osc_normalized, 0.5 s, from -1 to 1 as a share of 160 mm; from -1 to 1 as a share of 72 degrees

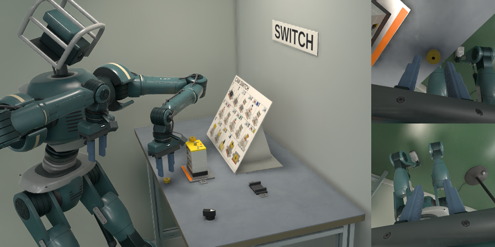R 276 -120 1023, -17 -1 -99, 0 -100 1, 33. L 307 164 849, 0 0 -100, -20 -98 0, 39. Base. Camera 1269 -998 1586, -56 75 -35, 82 57 -7

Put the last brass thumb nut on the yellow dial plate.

[0.000, 0.000, 0.000, 0.000, 0.000, 0.000, 0.39, -0.001, 0.000, -0.070, 0.000, 0.000, 0.000, 0.29, 0.000, 0.000, 0.000]
